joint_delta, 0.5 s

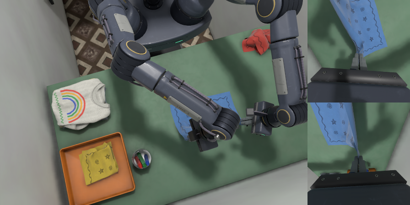R joints -11 69 34 45 -61 95 -51, 612 -44 157, 0 -26 -97, 100 1 -1, 2. L joints -2 57 -5 53 -3 78 -118, 611 179 124, -13 -22 -97, -87 49 1, 2. Torso joints 496. Base. Camera 653 -196 984, -24 7 -97, 29 96 0

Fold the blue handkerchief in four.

R531452495651480402592501 L491494497546481454486501
